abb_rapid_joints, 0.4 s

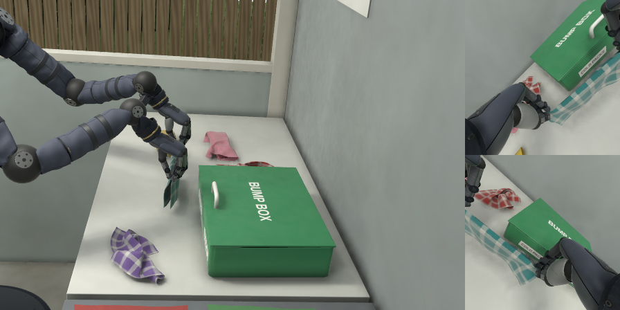R joints 46 12 -41 81 18 -75 31, 660 -68 130, 5 0 -100, 99 15 5, 0, tips 14 37 125, 20 52 126, 4 51 125, -13 47 121, -27 49 109. L joints 41 20 -34 87 21 -76 26, 655 154 130, 5 0 -100, -99 9 -5, 0, tips 17 -39 125, 24 -53 126, 5 -50 125, -13 -47 122, -28 -49 109. Torso joints 748. Base. Camera 773 -1542 832, 3 92 -39, 100 0 8
T_ROB_R: MoveAbsJ [45.7,12.1,-41.4,81.4,17.6,-75.0,30.8], vmax, fine, tool0;
T_ROB_R: g_MoveTo 0.0;
T_ROB_R: Set_thumb [13.8,37.1,125.0];
T_ROB_R: Set_index [19.9,52.2,126.1];
T_ROB_R: Set_middle [3.7,51.3,125.2];
T_ROB_R: Set_ring [-12.5,47.2,121.4];
T_ROB_R: Set_little [-27.3,48.6,109.3];
T_ROB_L: MoveAbsJ [41.2,20.2,-34.1,86.9,20.9,-75.6,26.3], vmax, fine, tool0;
T_ROB_L: g_MoveTo 0.0;
T_ROB_L: Set_thumb [16.8,-39.5,125.1];
T_ROB_L: Set_index [23.7,-52.9,126.4];
T_ROB_L: Set_middle [4.9,-49.9,124.9];
T_ROB_L: Set_ring [-12.9,-47.2,122.0];
T_ROB_L: Set_little [-27.5,-49.3,108.7];
Set_torso [747.6];
Set_base [0.0,0.0,0.0];

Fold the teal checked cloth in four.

T_ROB_R: MoveAbsJ [45.7,12.1,-41.4,81.3,17.4,-74.9,30.7], vmax, fine, tool0;
T_ROB_R: g_MoveTo 0.1;
T_ROB_R: Set_thumb [17.6,61.4,115.2];
T_ROB_R: Set_index [19.6,37.1,119.8];
T_ROB_R: Set_middle [4.0,45.4,122.0];
T_ROB_R: Set_ring [-12.5,47.1,121.4];
T_ROB_R: Set_little [-27.4,48.6,109.3];
T_ROB_L: MoveAbsJ [41.2,20.3,-34.0,86.9,20.9,-75.4,26.2], vmax, fine, tool0;
T_ROB_L: Set_thumb [18.0,-63.6,114.9];
T_ROB_L: Set_index [19.6,-38.1,120.6];
T_ROB_L: Set_middle [4.3,-45.4,122.7];
T_ROB_L: Set_ring [-12.8,-48.0,122.0];
T_ROB_L: Set_little [-27.6,-49.3,108.7];
